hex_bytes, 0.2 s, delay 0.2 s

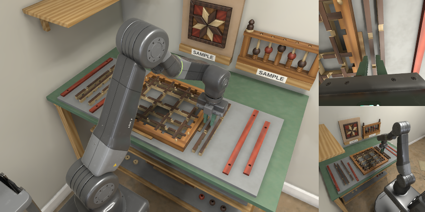R 197 775 717, 0 100 0, 84 0 -55, 19. Base. Camera 1661, -1 69 72, 100 1 0

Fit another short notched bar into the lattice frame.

800800800800800800D3E800800800
